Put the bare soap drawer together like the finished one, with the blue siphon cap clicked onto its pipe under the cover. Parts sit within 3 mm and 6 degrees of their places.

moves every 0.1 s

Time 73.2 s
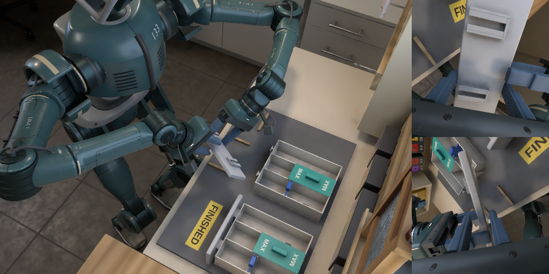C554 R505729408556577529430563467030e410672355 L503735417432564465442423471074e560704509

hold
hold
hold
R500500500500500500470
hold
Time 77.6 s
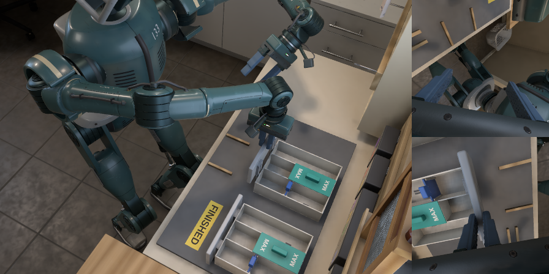C554 R541744420499600499414499550011e472674398 L532721462432564465443423472092e549697553

R501505501
R500507500
R499507500
R500507501
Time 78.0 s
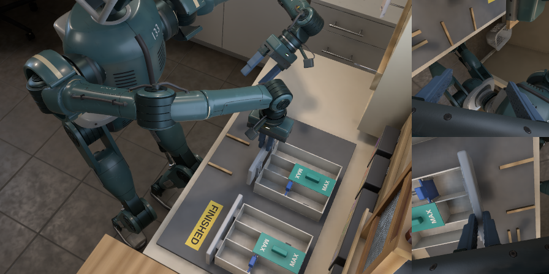C554 R541747420498600499414499550011e473676398 L532721462432564465443423472092e549697553

R500505500
R500503500
hold
hold
hold
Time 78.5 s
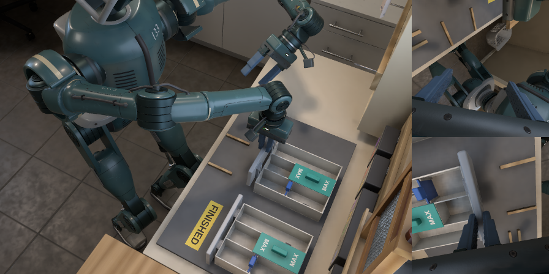C554 R541748420499600499414499550011e473676398 L532721462432564465443423472092e549697553

R500507500
R500513500
R500518500
R501518500
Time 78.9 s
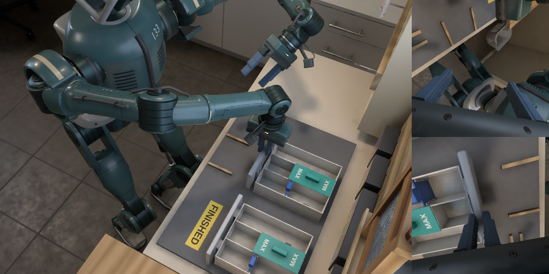C554 R541753420498600499414499550011e473679398 L532721462432564465443423472092e549697553

R501516500
R500511500
R500506500
R500503500
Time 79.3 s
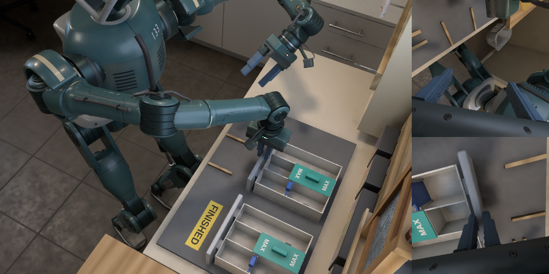C554 R542757420499600499414500550011e474682398 L532721462432564465442423472092e549697553

hold
hold
R500501500
R500500500499500500513
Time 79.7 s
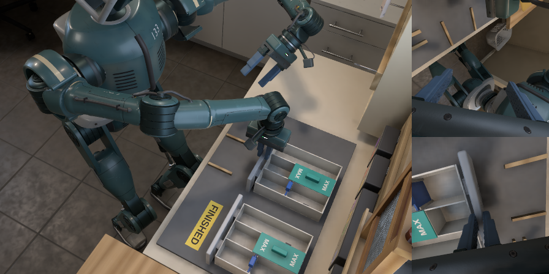C554 R542757420499600499414500550011e474682398 L532721463432564465443423472092e549697553

L500500500
hold
hold
hold
hold
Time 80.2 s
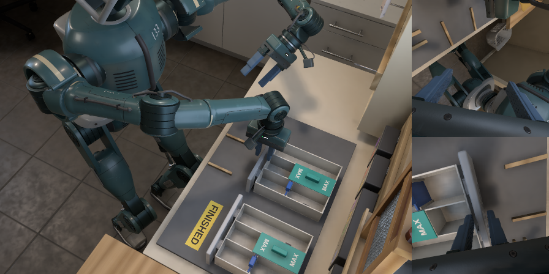C554 R542758420499600498414500550024e474681398 L532721463432564465443423472092e549697553

R500492500
R499484501
R498473502
R495465504500500500536e494477500
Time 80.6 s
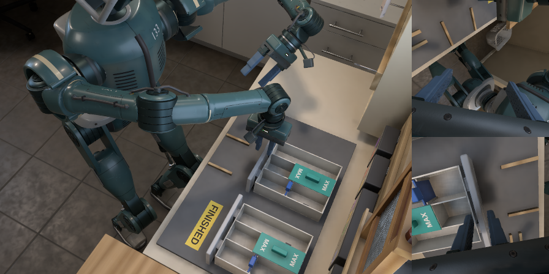C554 R541749421499600498414500550024e473678398 L532721463432564465443423472092e549697553

R490463509e491473499
R485466513e491474499
R487474512e492480499
R491483508
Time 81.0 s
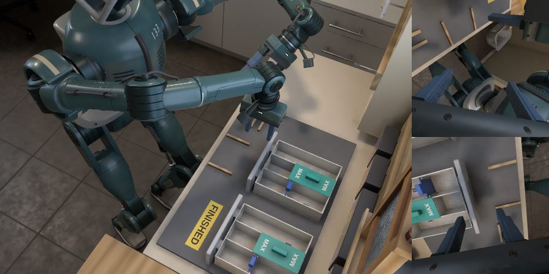C554 R536736425499600498414500550058e469667397 L532721463432564465443423472092e549697553

R495492505
hold
R500500500
hold
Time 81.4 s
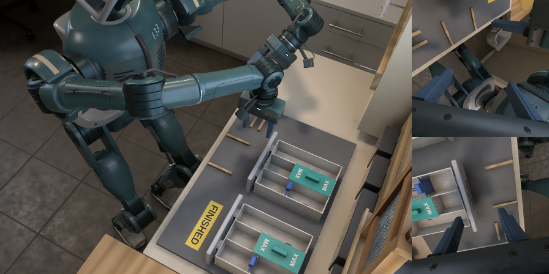C554 R535735426499600498414500550060e468665397 L532721463432564465443423472092e549697553

hold
hold
hold
hold
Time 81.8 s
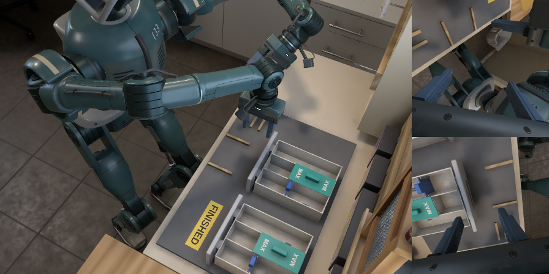C554 R535735426499600498414500550060e468665397 L532721463432564465443423472092e549697553

hold
hold
hold
hold
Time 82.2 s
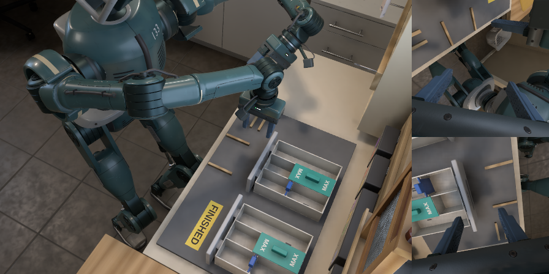C554 R535735426499600498414500550060e468666397 L532721463432564465443423472092e549697553

done
